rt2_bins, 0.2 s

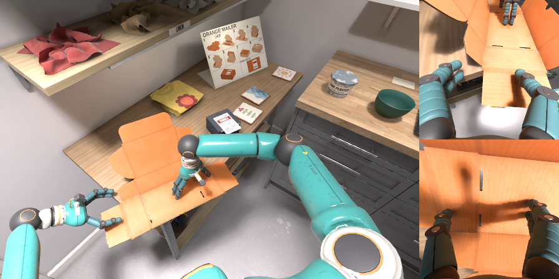R 503 -158 817, 1 0 -100, -9 100 -1, 126, tips 0 -75 145, 12 74 146, -12 74 147. L 562 128 829, -1 -84 -54, -100 2 -1, 94, tips 0 56 146, 12 -56 147, -12 -55 147. Base. Camera 105 21 1582, 55 -35 -76, -52 -86 2

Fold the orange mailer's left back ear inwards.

0 128 128 128 128 128 128 0 128 128 128 128 127 128 128 128 128 128 120 128 128 128 128 63 128 128 128 128 128 128 128 128 128 128 128 128
